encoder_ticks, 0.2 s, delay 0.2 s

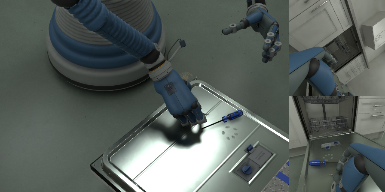R joints 64 27 53 78 -4 46 -9, 719 -173 254, 30 45 -84, 83 -56 0, 5, tips 30 53 176, 32 97 178, 11 70 119, -18 65 107. L joints 62 11 9 43 -70 85 102, 696 115 430, -3 -100 1, -99 3 -11, 154, tips 26 17 196, 37 -167 198, 7 -168 200, -22 -169 194. Torso joints 9. Camera 1274 -1078 1507, -46 49 -74, 73 69 0
2774,2351,2652,2931,1998,2573,1950,5,30,53,176,32,97,178,11,70,119,-18,65,107,2756,2176,2149,2539,1257,3016,3210,154,26,17,196,37,-167,198,7,-168,200,-22,-169,194,9

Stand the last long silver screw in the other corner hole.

2769,2346,2652,2922,1995,2575,1953,5,30,53,176,32,97,178,11,70,119,-18,65,106,2754,2176,2149,2536,1257,3017,3211,154,26,17,196,37,-167,199,7,-168,200,-22,-169,194,9
